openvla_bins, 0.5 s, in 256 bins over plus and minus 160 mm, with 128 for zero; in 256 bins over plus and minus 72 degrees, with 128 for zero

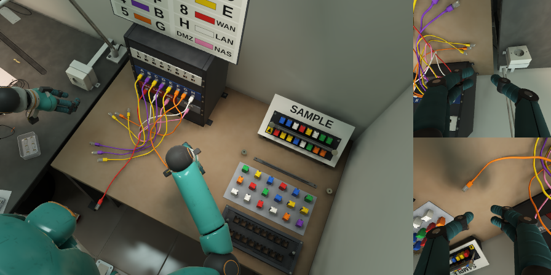R -42 73 1126, 13 7 99, -60 -79 13, 30, tips 0 -24 146, 12 23 147, -12 23 147. L -453 -127 1126, 36 -11 93, -79 -57 23, 31, tips 0 24 145, 12 -23 147, -12 -23 147. Base. Camera 1171, 3 -43 -90

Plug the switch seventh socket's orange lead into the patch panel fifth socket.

144 148 136 116 131 187 63 128 128 128 128 128 128 128 128 128 128 128 128 128 128 128 62 128 128 128 128 128 128 128 128 128 128 128 128
